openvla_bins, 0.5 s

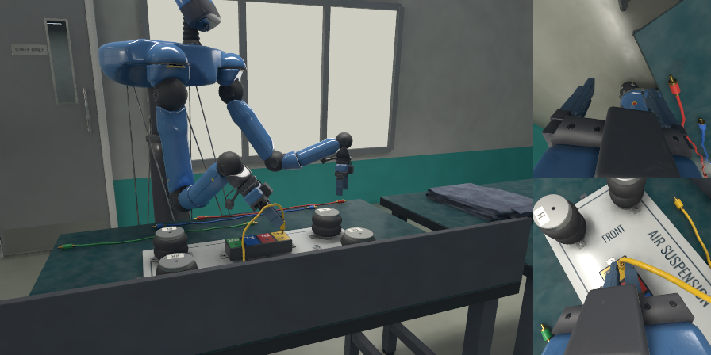R 35 130 1112, 65 76 6, -11 18 -98, 13. L 341 55 1699, 1 97 24, -40 22 -89, 94. Base. Camera 499, -1 -97 -24

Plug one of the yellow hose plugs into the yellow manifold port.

127 141 132 130 128 126 1 128 128 128 128 128 128 255 128 128 128
